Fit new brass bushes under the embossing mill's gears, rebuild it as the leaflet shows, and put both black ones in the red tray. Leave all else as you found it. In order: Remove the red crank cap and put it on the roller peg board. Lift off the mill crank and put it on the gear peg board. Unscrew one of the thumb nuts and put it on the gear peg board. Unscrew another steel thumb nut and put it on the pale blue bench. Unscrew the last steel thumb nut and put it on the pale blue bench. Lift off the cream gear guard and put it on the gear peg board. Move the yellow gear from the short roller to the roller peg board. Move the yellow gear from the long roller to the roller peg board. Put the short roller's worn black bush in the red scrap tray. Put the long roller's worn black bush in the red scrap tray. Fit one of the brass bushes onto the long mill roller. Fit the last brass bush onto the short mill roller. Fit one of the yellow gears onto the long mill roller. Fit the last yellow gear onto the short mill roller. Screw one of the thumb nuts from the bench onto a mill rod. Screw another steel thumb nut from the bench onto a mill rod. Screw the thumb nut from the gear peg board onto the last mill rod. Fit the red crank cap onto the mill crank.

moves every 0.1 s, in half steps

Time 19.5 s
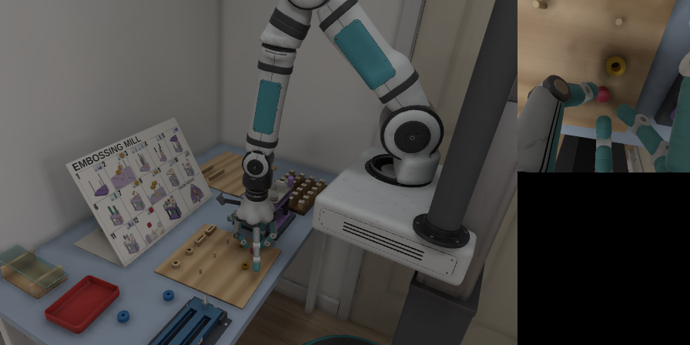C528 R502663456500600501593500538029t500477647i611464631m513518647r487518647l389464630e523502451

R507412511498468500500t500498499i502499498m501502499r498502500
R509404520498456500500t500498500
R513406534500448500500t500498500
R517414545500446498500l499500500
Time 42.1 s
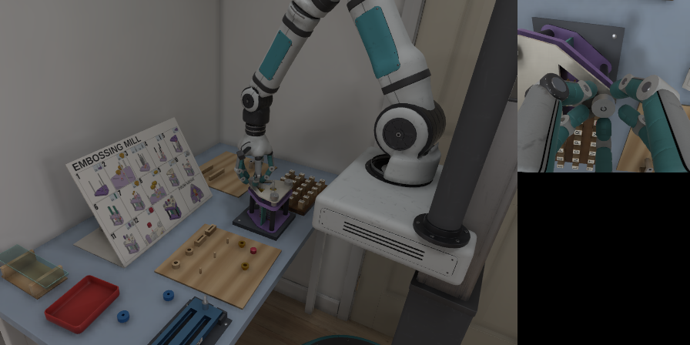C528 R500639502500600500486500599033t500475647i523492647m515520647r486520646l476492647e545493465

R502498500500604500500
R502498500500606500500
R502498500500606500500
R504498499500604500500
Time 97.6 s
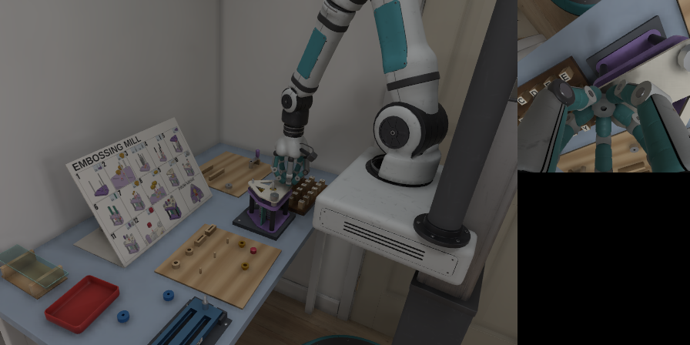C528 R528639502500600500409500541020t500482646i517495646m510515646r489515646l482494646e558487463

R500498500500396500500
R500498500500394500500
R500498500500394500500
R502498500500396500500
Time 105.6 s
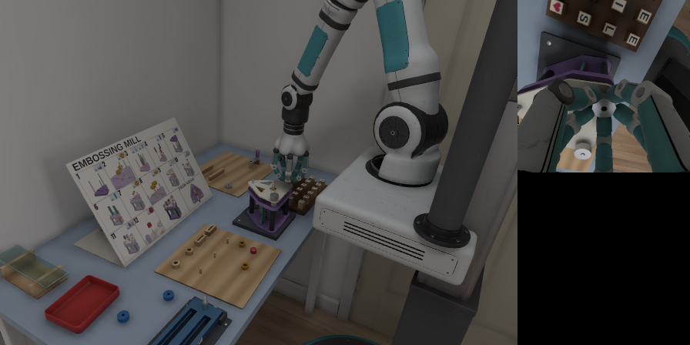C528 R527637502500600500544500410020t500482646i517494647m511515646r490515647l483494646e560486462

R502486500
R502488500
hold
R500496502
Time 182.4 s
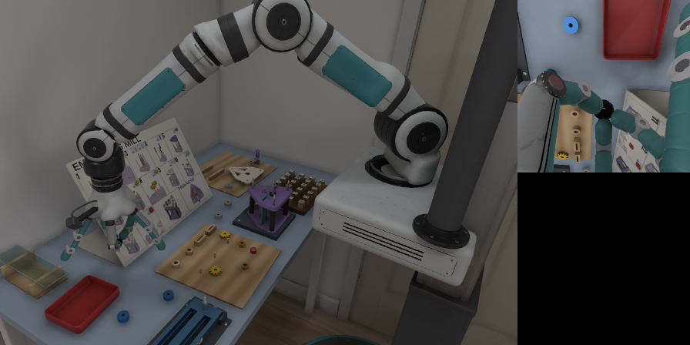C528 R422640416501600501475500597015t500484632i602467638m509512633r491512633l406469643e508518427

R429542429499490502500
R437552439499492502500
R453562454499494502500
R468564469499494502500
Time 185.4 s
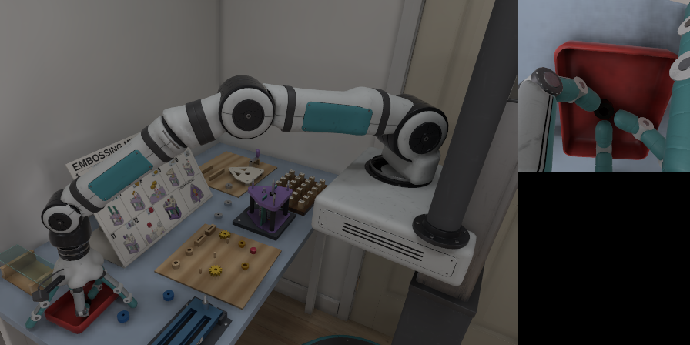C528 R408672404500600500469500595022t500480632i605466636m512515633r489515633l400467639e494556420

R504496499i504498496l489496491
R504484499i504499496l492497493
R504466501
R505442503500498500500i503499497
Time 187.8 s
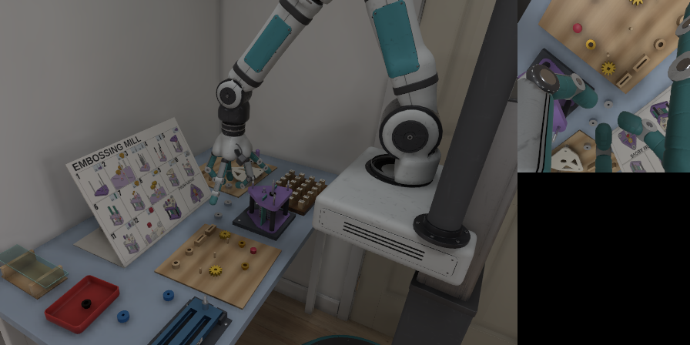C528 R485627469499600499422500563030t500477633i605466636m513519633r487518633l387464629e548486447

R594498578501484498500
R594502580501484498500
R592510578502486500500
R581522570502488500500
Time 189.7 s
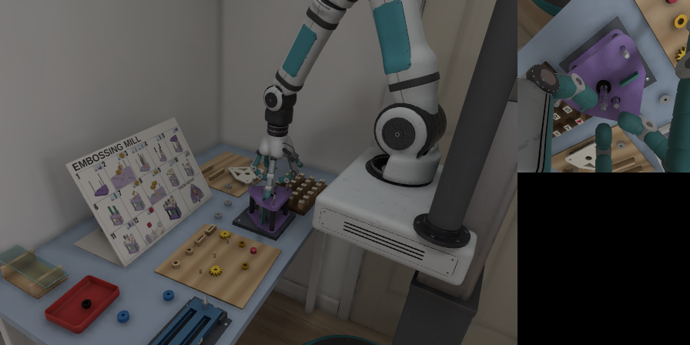C528 R515636494500600500413500549030t500477633i611464631m513519633r487518633l387464629e555486458

R502512500
R502528501500498500500
R502546501
R502554501
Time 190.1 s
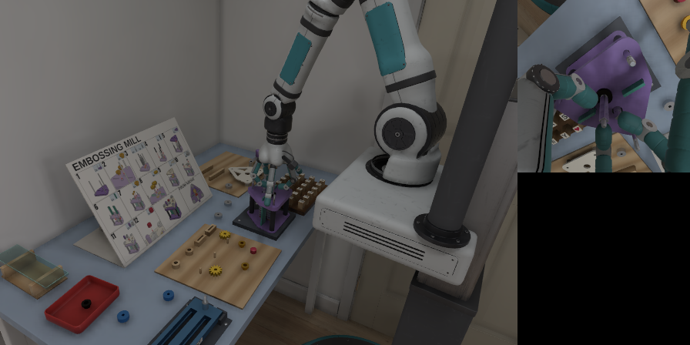C528 R516643494501600500412501548030t500477633i611464631m513519633r487518633l387464629e551489462

R502544500
R502526500500500502500
R504512499
hold
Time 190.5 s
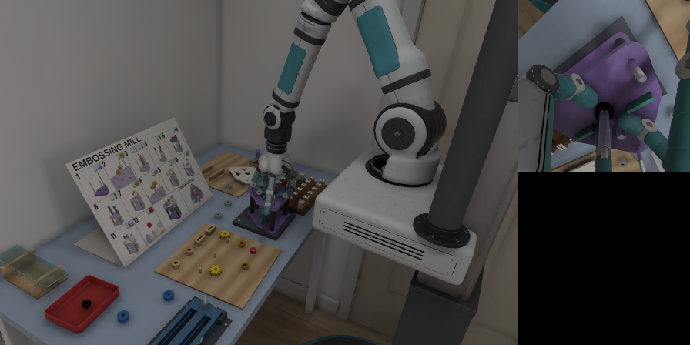C528 R516649494500600500412500548030t500477633i611464631m513519633r487518633l387464629e546493467

hold
hold
Rt500504500i502499498m498497500r502497500
Rt500505500m497495500r503496500
Rt500505500r503496500
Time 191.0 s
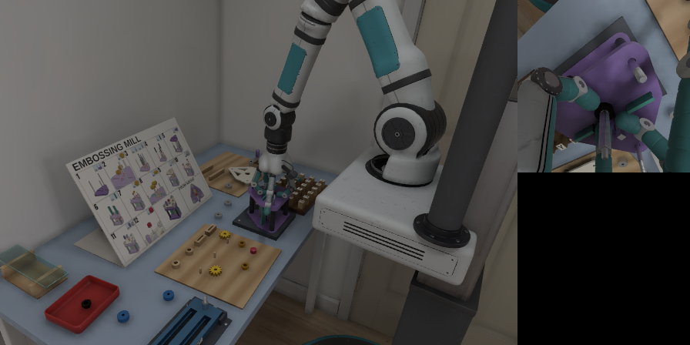C528 R516649494500600500412500548023t500481633i611464631m512516633r488516633l387464629e546493467

Rt500505500m496495499r503496499
Rt500505500m496495499r503496499
Rt500505500r503496500
Rt500500499m499499499r501500500
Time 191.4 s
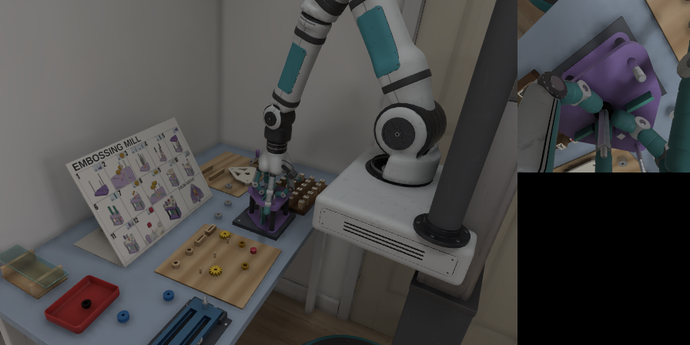C528 R516648494500600500412500548015t500484634i612464630m509513634r491513633l387464629e546493467

Rt500502497i499500500m498498497r501498498l502500502
Rt500503497i496501503m498497497r502498497l505501505
Ri495502505l506502505
R502500500i496501503l506502505
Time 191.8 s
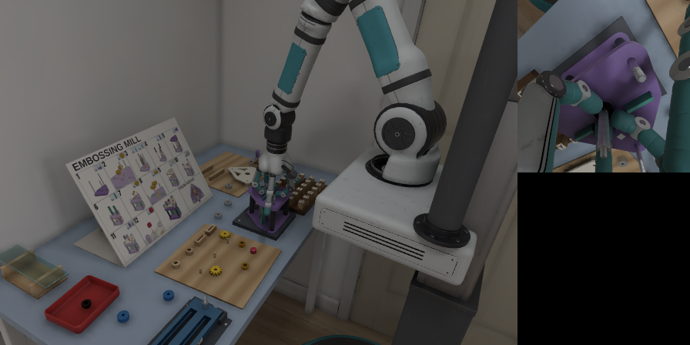C528 R516649494500600500412500548015t500484632i605466636m509512633r491513632l392465634e546493467

Ri498501502l506502505
R502502501i497501502l506502505
Ri496501503l506502505
R502500500l502501502
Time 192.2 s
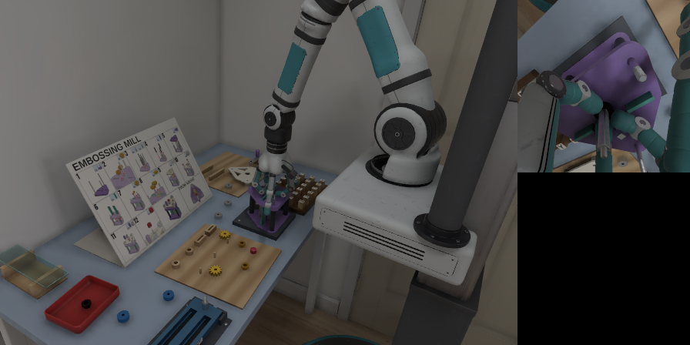C528 R516649494500600500412500548015t500484632i602467639m509512632r491513632l399467639e546493467

hold
hold
hold
R502502500
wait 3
R502500501
hold
hold
R502488500
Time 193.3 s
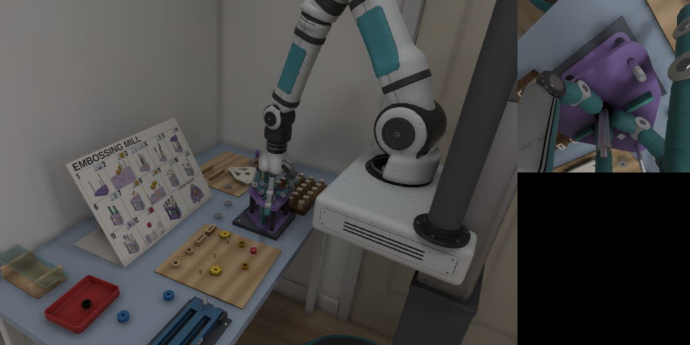C528 R516649494500600500412500548015t500484632i600467640m509512632r491513632l398467639e546493467

R502478500
R502468500
R504464499
R502462500
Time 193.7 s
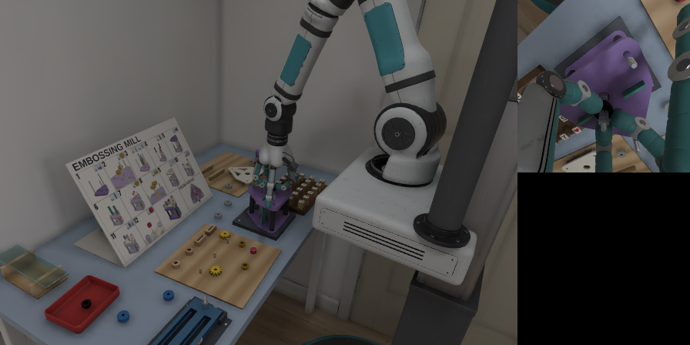C528 R516642494500600500412500548015t500484632i600467640m509512633r491513632l398467639e551489463

R502464500r501497498
R502464500
R500462500
R492462492
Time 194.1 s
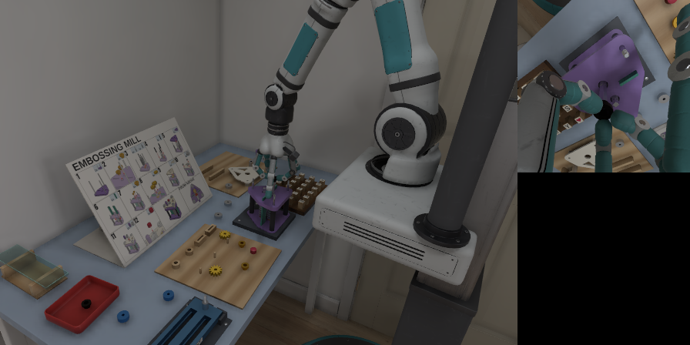C528 R515634494500600500412500548015t500484633i600467640m509512632r491513632l398467639e556486457

R478464479500502500500i501500499m499498499
R452474456500504500500t500502498i502499498m500498499l498499499
R429488437500506500500r501498499l498499498
R416496426500508500500i499500500l498499498
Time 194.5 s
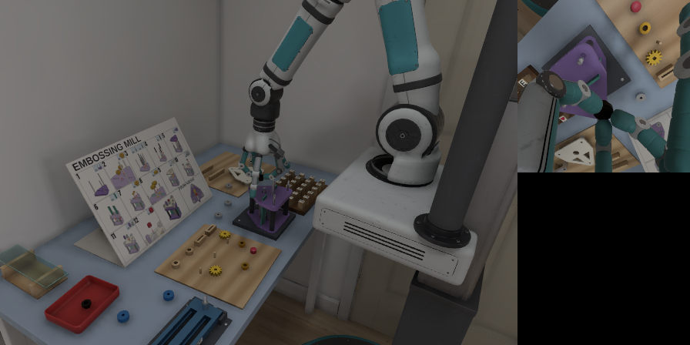C528 R503629483500600501414500551015t500484632i602467638m509512633r491513632l398467639e556485452

R412498421498508500500i497501502m499498499
R411500417498510500500t500503498i496502502r501497498l497499498
R409500417498510500500i495502503m498498498l497499498
R410500419499510502500l498499498
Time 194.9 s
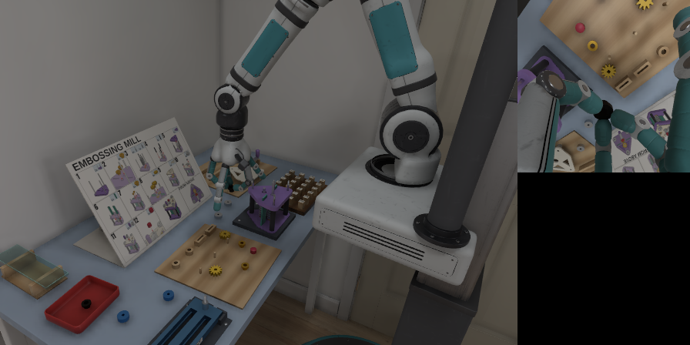C528 R483629465501600501418500557015t500484632i597469641m509512633r490512632l398467638e546487447

R410498419499510502500i497501502
R410498419499510502500
R410500419498512500500i498500501l504501502
R410502419498512500500l505502503
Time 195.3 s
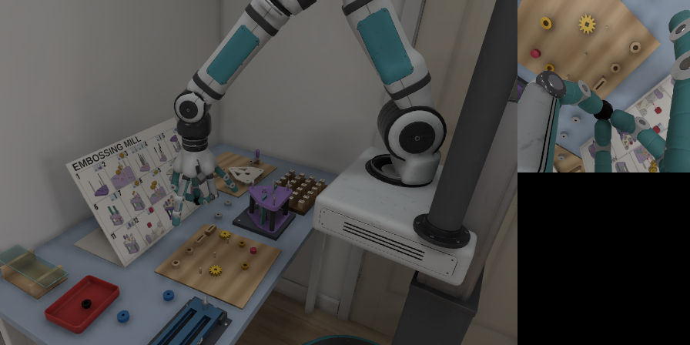C528 R462629448501600501423500564015t500484632i594469643m509512632r490512632l400467639e535493441

R410504421499510502500m499498499l506502504
R412506421499510502500r502497498l506502503
R412506419499512502500
R412510419499512502500
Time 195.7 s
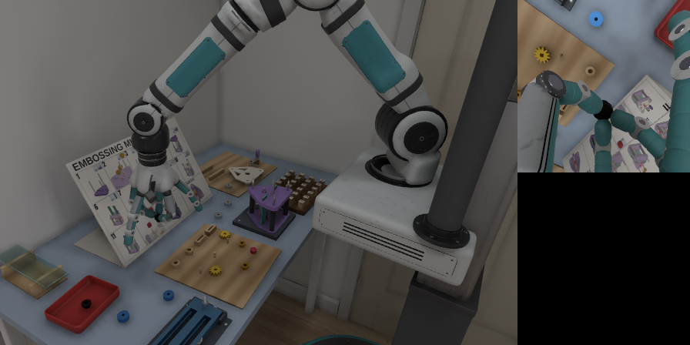C528 R442631430500600500429500570015t500484632i594469643m509512633r490512632l407469643e522502434

R412514421499510502500
R413518423500510500500
R413522423500510500500
R415532424499510502500
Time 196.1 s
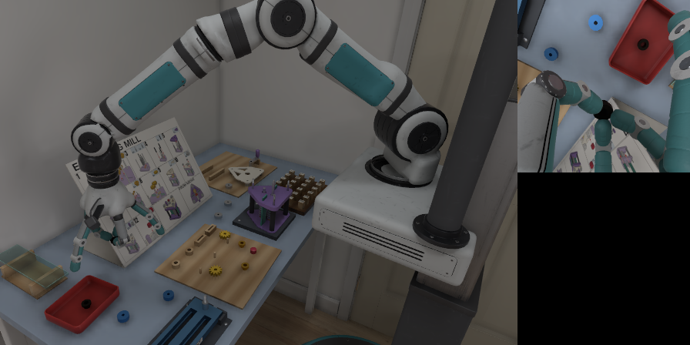C528 R422636413501600501434500576015t500484632i594469643m509512633r490512632l407470643e509517426

R420540427499510502500
R431548437499508502500
R444554448499506502500
R457562461499504502500
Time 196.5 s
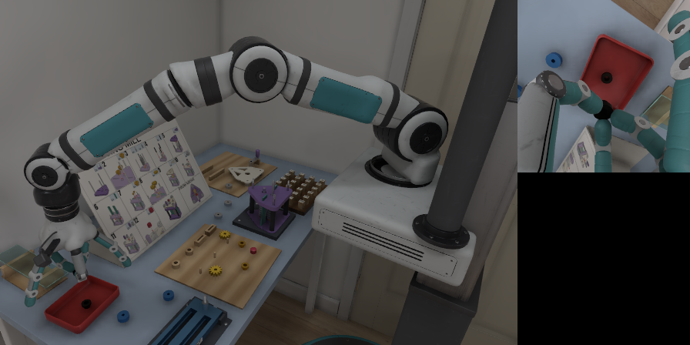C528 R407647399501600500439501579015t500484632i594469643m509512633r490512632l407470643e499539419

R470566472499504502500
R484556487500504502500
R495536497
R500516500t500503499r502498498l499500500
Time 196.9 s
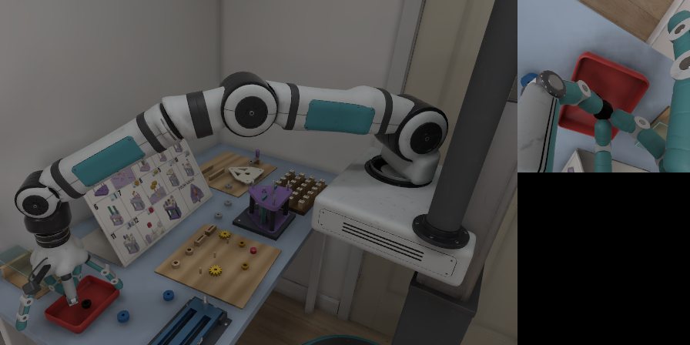C528 R404658397501600501441500581015t500484632i594469643m509512633r490512632l407470643e495554417

R502502501499500502500t500502499i502500499m499499499l497499499
Ri504499498l496499498
Rl496499498
Ri504499498
hold
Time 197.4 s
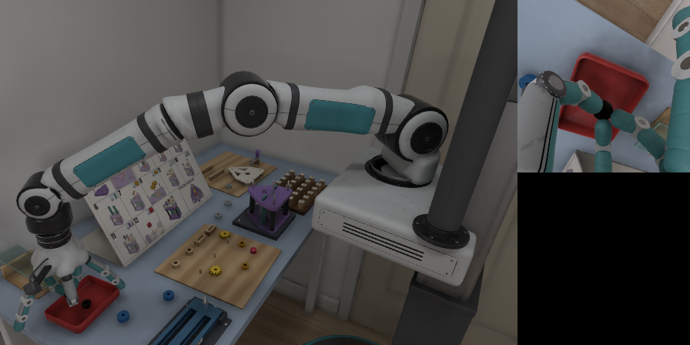C528 R404658397500600500441500581015t500484633i597468641m509512633r490512632l403468641e495554417

hold
R504496501
hold
Ri500500499l499500499
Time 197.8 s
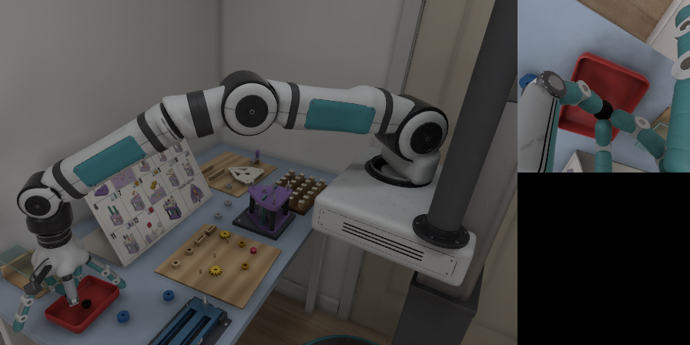C528 R404658397500600500441500581015t500484633i599468640m509512633r491513632l401468640e495553417

hold
hold
R502512501
R502530501
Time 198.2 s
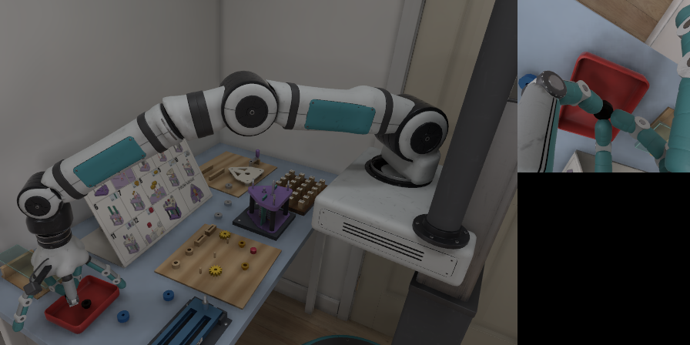C528 R404659397500600500441500580015t500484633i599468639m509512633r491513632l401468639e495554417

R504544501
R502548500
R504538501
R504522501r501498498
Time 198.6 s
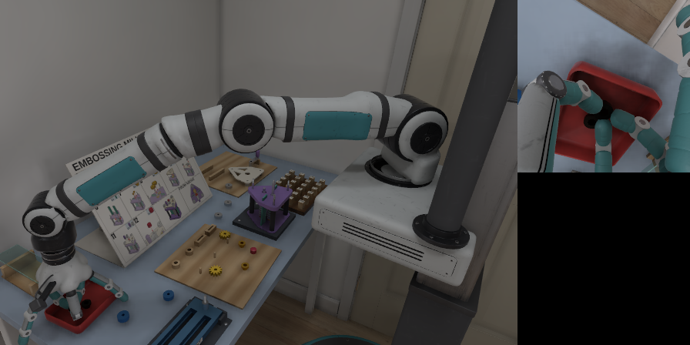C528 R404669397501600500441500581015t500484633i599468639m509512633r491513632l401468639e494562417

R502508501t500501500m499500500r500499500
Rt500499500m500501500r500501500
Rm501501500r500501500
Rt500498500r499501500
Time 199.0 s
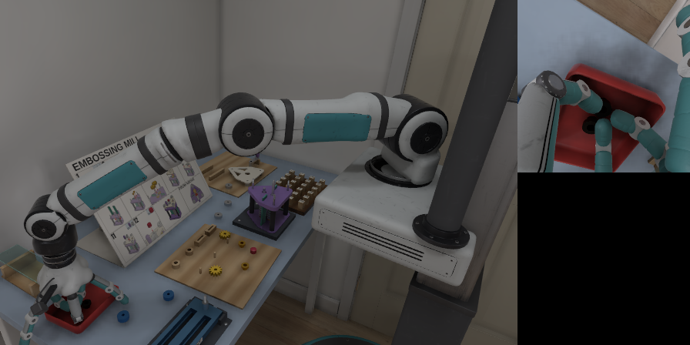C528 R404671397500600500441500581015t500484633i599468639m509512633r490513632l401468639e494564417

Rt500496500i506498496m503504500r497503500l494498496
Rt500496500i510497493m503504500r497504500l491497493
Rt500497500i511497492l490497493
R504496499i508497494m501502500l492497494
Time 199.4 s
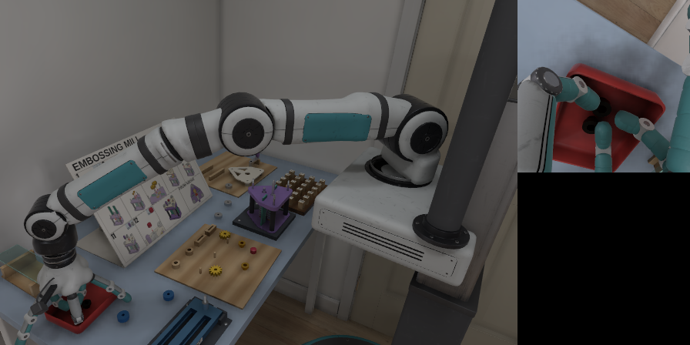C528 R404671397500600500441500581024t500480633i606466635m512516633r488516632l394466635e494564417

R504484499l495498496
R502470501i502499498
R502448501
R504432501i501500499l499500499
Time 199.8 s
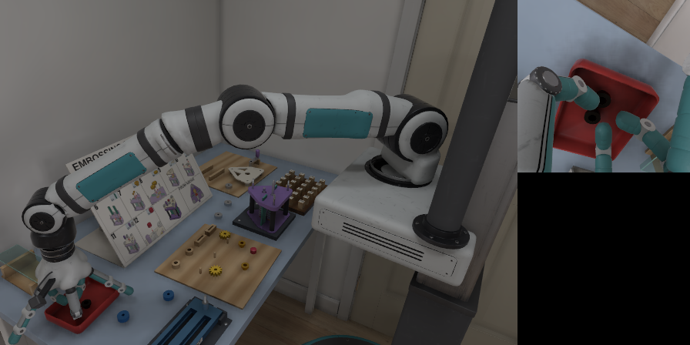C528 R404665397500600500441500580026t500479633i612464630m512517633r487517632l388463630e495558417

R504438499
R504460501
R502482501
Rl498499498
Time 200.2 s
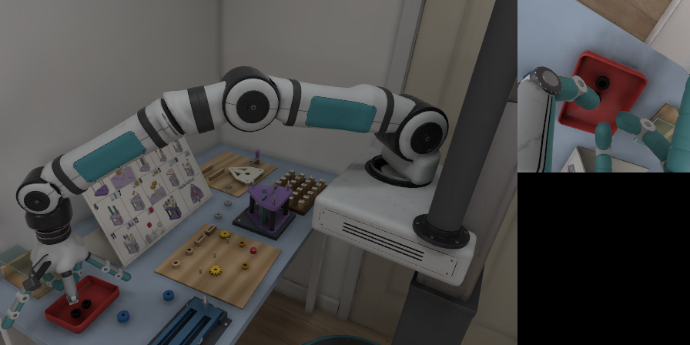C528 R404656397500600500441500580026t500479633i613463629m512517633r487517632l389464631e496552417

hold
hold
Rt500499500
Rt500492506m505507506r495507506
Rt500472515m517524516r483524516
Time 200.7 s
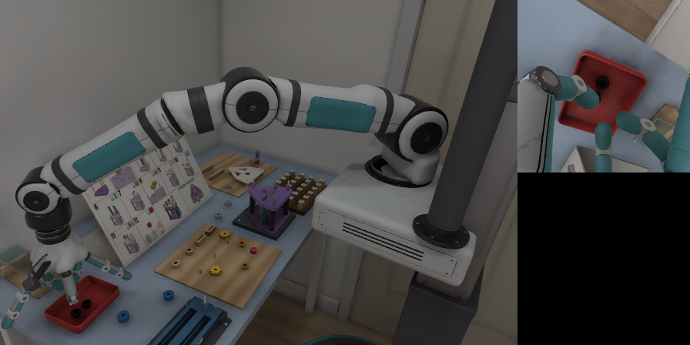C528 R404656397500600500441500581030t500477634i613463629m513518634r486518634l387463629e496552417

Rt500452516m530542516r470542516
Rt500445507m531543508r469543508
Rt500459498m525533498r476533498
Rm513518496r487518496
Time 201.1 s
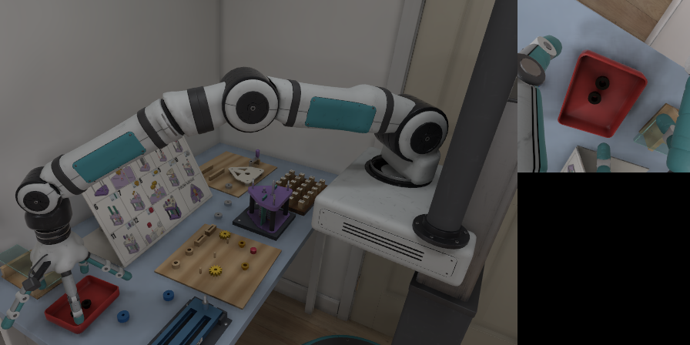C528 R404656397500600500441500581134t500423650i613463629m544560650r456560650l387463629e496552417

Rt500492498m506508497
hold
hold
hold
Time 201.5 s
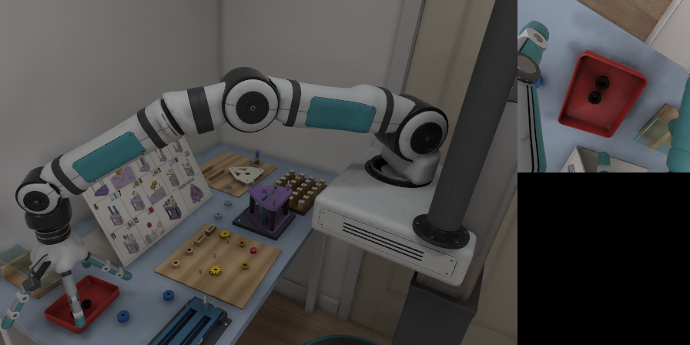C528 R404656397500600500441500581158t500410647i613463629m553572647r447572647l387463629e496552417

R506488500t500505500m499499500r501499500
R511480503500502500500t500508500m497496500r503496500
R526476512t500510500m495493500r505493500
R544476520500504500500t500510500m494492500r506492500
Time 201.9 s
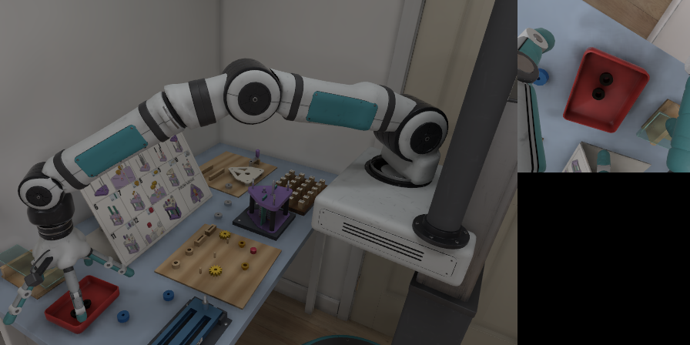C528 R406653398500600500441500581151t500418647i613463629m549568647r451568647l387463629e497546417

R563482530500504500500t500508500m494492500r506492500
R577488536500506500500t500506500m494492500r506492500
R584494539500508500500t500505500m494491500r506492500
R586496538500508500500t500505500m493491500r506491500
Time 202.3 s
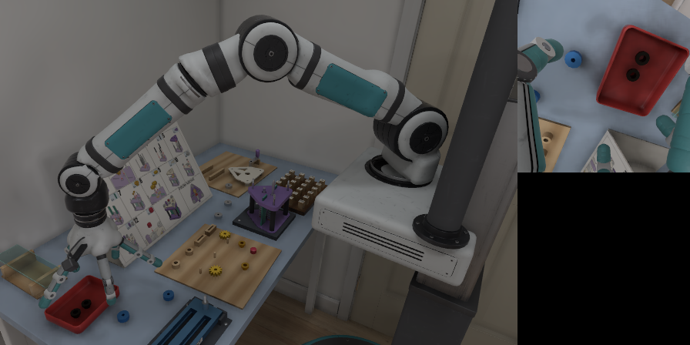C528 R422651405500600500445500584127t500427647i613463629m542558647r458558647l387463629e503528421

R586498538500508500500t500506500m493491500r506491500
R586498538500508498500t500507500m493491500r506491500
R586498538501508498500t500507500m494491500r507491500
R586496538502508500500t500508500m493491500r507491500
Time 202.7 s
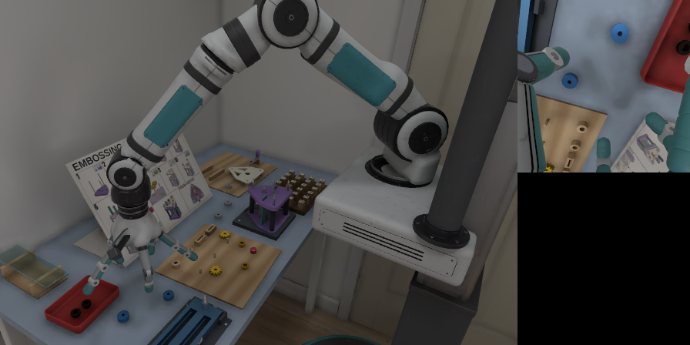C528 R440651413500600500451500587104t500435647i613463629m534547647r466547647l387463629e511515424

R586496538500510500500t500508500m493491500r507491500
R584498539500510498500t500508500m493490500r507491500
R584498539500508498500t500508500m493490500r507491500
R586498538500508500500t500509500m493490500r507490500
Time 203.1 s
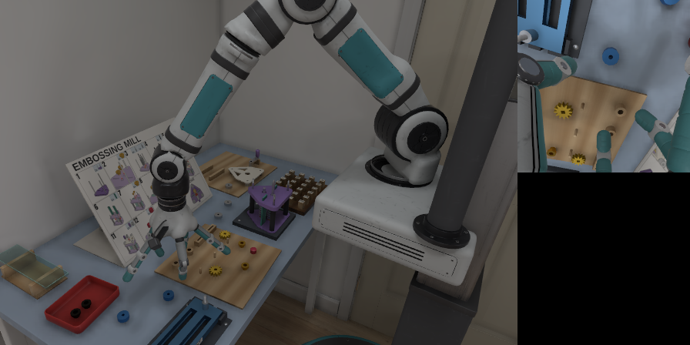C528 R458651421500600500457500590079t500445647i613463629m526536647r474536647l387463629e518505428

R586498540502510500500t500510500m493490500r507490500
R586498538501510498500t500511500m493490500r507490500
R584498539500508498500t500511500m493490500r507490500
R584500539500508500500t500511499m496495499r504495499
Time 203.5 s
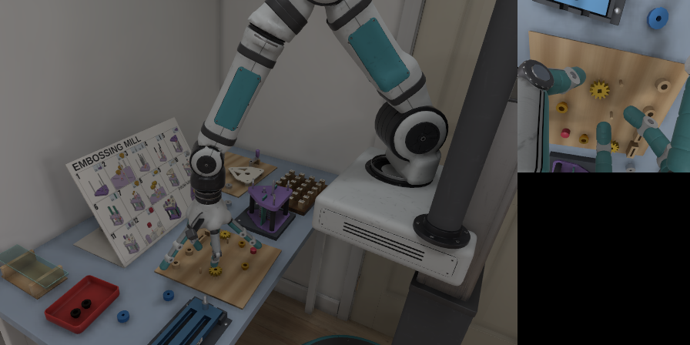C528 R477651430500600500463500593051t500459647i613463629m517524647r482525647l387463629e526499433

R584504539500506500500t500511499m496495499r504495499
R581510535500506500500t500511500r503496500
R567518529502506500500t500511500
R549524523t500501499i499500501m498497499r502497499l501500501
